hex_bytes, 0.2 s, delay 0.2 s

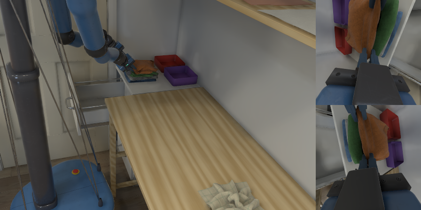R -92 787 1682, 42 63 65, 68 -70 24, 8. L -139 786 1796, 70 71 9, -68 70 -24, 13. Base. Camera 1665, 4 52 85, 100 -7 0

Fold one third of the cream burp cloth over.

80483E800800800800A397FE7BA7F4800800800A23800800800
